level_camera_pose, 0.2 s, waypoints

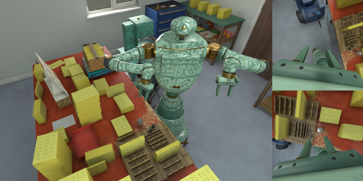R 14 827 820, -16 97 -19, -76 1 65, 42. L 514 746 745, -2 97 -25, -100 0 8, 58. Base. Camera 1156, -3 68 73, 100 4 0
R503707455484597481424501565042 L629686436498597475400500508058 B500500500

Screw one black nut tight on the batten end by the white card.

R504707455 L629687436
